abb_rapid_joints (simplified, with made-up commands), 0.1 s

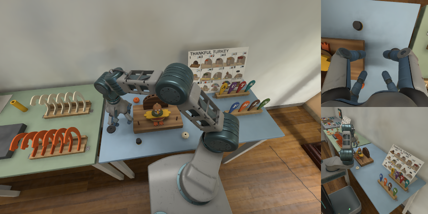R joints 37 -99 41 75 0 65 13, 414 313 114, -1 -1 -100, 65 76 -1, 70, tips 0 -44 157, 44 0 157, 0 45 157, -44 0 157. Torso joints 580. Base. Head -7 54. Camera 12 153 742, 58 -8 -81, -13 -99 0
MoveAbsJ [37.2,-98.9,40.8,74.6,-0.3,65.3,12.6], v10, fine, tool0;
g_MoveTo 70.3;
Set_thumb [0.0,-44.4,157.3];
Set_index [44.5,0.0,157.3];
Set_middle [0.0,44.9,157.0];
Set_ring [-44.4,0.0,157.5];
Set_torso [579.7];
Set_base [0.0,0.0,0.0];
Set_head [-7.5,54.1];

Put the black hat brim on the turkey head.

MoveAbsJ [31.1,-95.6,48.5,68.0,0.3,63.6,16.9], v400, fine, tool0;
g_MoveTo 70.2;
Set_index [45.0,0.0,157.2];
Set_middle [0.0,45.0,156.9];
Set_ring [-44.6,0.0,157.4];
Set_torso [578.1];
Set_base [-0.2,0.0,0.0];
